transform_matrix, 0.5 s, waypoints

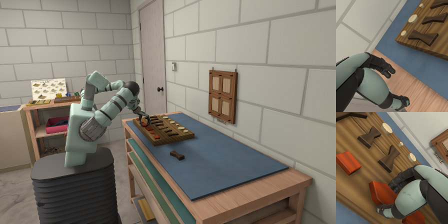R 484 125 62, -1 -1 -100, 100 -8 -1, 33, tips 13 15 104, 17 60 106, 3 60 105. L 495 458 143, 0 0 -100, -97 25 0, 50, tips 13 -8 104, 17 -71 106, 3 -71 105. Base. Camera 58 -1338 568, 37 89 -27, 92 -40 -3
right matrix: 0.079 0.997 -0.008 0.484 0.997 -0.079 -0.011 0.125 -0.012 -0.007 -1.000 0.062; gripper: 0.033; thumb: 0.013 0.015 0.104; index: 0.017 0.060 0.106; middle: 0.003 0.060 0.105
left matrix: -0.252 -0.968 -0.001 0.495 -0.968 0.252 0.000 0.458 0.000 0.001 -1.000 0.143; gripper: 0.050; thumb: 0.013 -0.008 0.104; index: 0.017 -0.071 0.106; middle: 0.003 -0.071 0.105
base: 0.000 0.000 0.000

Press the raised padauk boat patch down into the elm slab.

right matrix: 0.086 0.996 -0.001 0.464 0.996 -0.086 -0.003 0.128 -0.003 -0.001 -1.000 0.079; gripper: 0.034; index: 0.017 0.062 0.105; middle: 0.003 0.062 0.105
left matrix: -0.252 -0.968 -0.001 0.494 -0.968 0.252 0.001 0.458 -0.001 0.001 -1.000 0.144; index: 0.018 -0.071 0.106
